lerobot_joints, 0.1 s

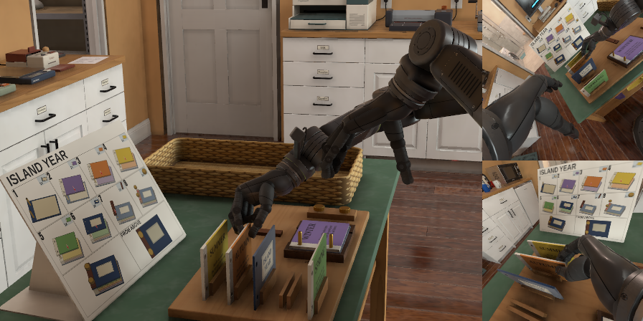R joints 75 32 -86 91 41 -37 102, 594 4 110, 9 70 -71, 99 -13 0, 3, tips 15 37 125, 24 56 126, 6 56 126, -10 40 66, -21 39 59. L joints 111 70 -77 133 -92 82 -132, 370 218 302, 0 0 -100, -95 31 0, 96, tips 15 12 123, 21 -106 124, 4 -106 125, -13 -107 122, -28 -104 102. Torso joints 277. Base. Camera 390 1337 667, 15 -94 -29, -99 -15 -3
{"right_j1.pos": 75.1, "right_j2.pos": 32.0, "right_j3.pos": -85.6, "right_j4.pos": 91.4, "right_j5.pos": 40.6, "right_j6.pos": -36.8, "right_j7.pos": 101.5, "right_grip.pos": 3, "right_thumb_x.pos": 15.1, "right_thumb_y.pos": 37.5, "right_thumb_z.pos": 125.0, "right_index_x.pos": 24.1, "right_index_y.pos": 55.8, "right_index_z.pos": 125.6, "right_middle_x.pos": 6.4, "right_middle_y.pos": 55.7, "right_middle_z.pos": 125.7, "right_ring_x.pos": -9.9, "right_ring_y.pos": 40.5, "right_ring_z.pos": 65.7, "right_little_x.pos": -20.8, "right_little_y.pos": 38.6, "right_little_z.pos": 59.2, "left_j1.pos": 111.2, "left_j2.pos": 69.6, "left_j3.pos": -76.9, "left_j4.pos": 133.0, "left_j5.pos": -92.0, "left_j6.pos": 82.1, "left_j7.pos": -132.0, "left_grip.pos": 100, "left_thumb_x.pos": 15.1, "left_thumb_y.pos": 12.0, "left_thumb_z.pos": 123.1, "left_index_x.pos": 21.1, "left_index_y.pos": -105.7, "left_index_z.pos": 124.2, "left_middle_x.pos": 4.0, "left_middle_y.pos": -106.2, "left_middle_z.pos": 125.3, "left_ring_x.pos": -12.5, "left_ring_y.pos": -106.9, "left_ring_z.pos": 121.5, "left_little_x.pos": -28.1, "left_little_y.pos": -104.4, "left_little_z.pos": 102.2, "t1.pos": 277.0, "forward.pos": 0.0, "left.pos": 0.0, "turn_left.pos": 0.0}

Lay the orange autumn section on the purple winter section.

{"right_j1.pos": 75.1, "right_j2.pos": 31.9, "right_j3.pos": -85.7, "right_j4.pos": 91.2, "right_j5.pos": 40.7, "right_j6.pos": -36.7, "right_j7.pos": 101.4, "right_grip.pos": 0, "right_thumb_x.pos": 16.1, "right_thumb_y.pos": 47.8, "right_thumb_z.pos": 120.9, "right_index_x.pos": 22.6, "right_index_y.pos": 51.7, "right_index_z.pos": 123.6, "right_middle_x.pos": 5.9, "right_middle_y.pos": 51.3, "right_middle_z.pos": 123.1, "right_ring_x.pos": -10.0, "right_ring_y.pos": 40.5, "right_ring_z.pos": 65.1, "right_little_x.pos": -20.5, "right_little_y.pos": 38.7, "right_little_z.pos": 58.9, "left_j1.pos": 111.2, "left_j2.pos": 69.6, "left_j3.pos": -76.9, "left_j4.pos": 133.0, "left_j5.pos": -92.0, "left_j6.pos": 82.1, "left_j7.pos": -132.0, "left_grip.pos": 100, "left_thumb_x.pos": 15.1, "left_thumb_y.pos": 12.0, "left_thumb_z.pos": 123.1, "left_index_x.pos": 21.1, "left_index_y.pos": -105.7, "left_index_z.pos": 124.2, "left_middle_x.pos": 4.0, "left_middle_y.pos": -106.2, "left_middle_z.pos": 125.3, "left_ring_x.pos": -12.5, "left_ring_y.pos": -106.9, "left_ring_z.pos": 121.5, "left_little_x.pos": -28.1, "left_little_y.pos": -104.4, "left_little_z.pos": 102.2, "t1.pos": 277.0, "forward.pos": 0.0, "left.pos": 0.0, "turn_left.pos": 0.0}
